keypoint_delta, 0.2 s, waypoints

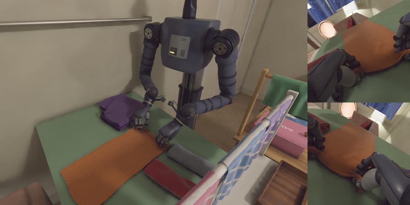R -45 624 721, 6 96 -28, -69 -16 -70, 14, tips 15 31 124, 21 60 126, 4 60 125, -13 61 122, -28 63 109. L 53 624 622, -29 96 5, 70 17 70, 3, tips 16 -43 121, 20 -61 124, 4 -61 123, -12 -60 121, -28 -64 109. Base. Camera 1441, 1 53 85, 100 -3 0

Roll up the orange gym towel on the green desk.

R497500498495499494507502506t500504500i500494500m500495500r500495500l500495500 L498500497497499498504501504t503479489i500514495m500505499r500500500l500501500 B500500500
